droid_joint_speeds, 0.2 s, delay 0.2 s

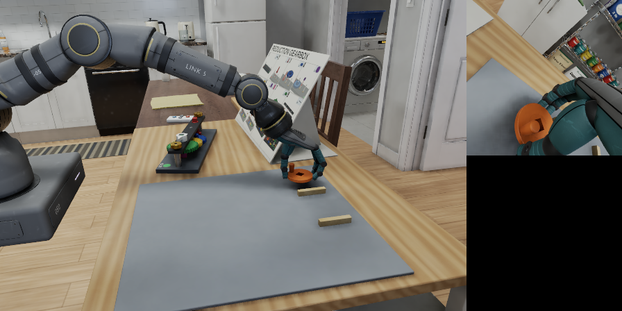R joints -3 57 -14 60 10 28 4, 694 -52 34, 0 0 -100, 98 -22 0, 49, tips 13 6 105, 20 67 105, 6 68 106. Torso joints 471. Base. Camera 449 -686 363, 14 91 -39, 98 -17 -4

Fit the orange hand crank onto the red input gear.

[0.43, -0.45, 0.91, 0.58, 0.08, -0.03, -1.20, 0.57, 0.000, 0.000, 0.000, 0.000, 0.000, 0.000, 0.000, 0.000, 0.000, 0.000, 0.000, 0.000, 0.00]
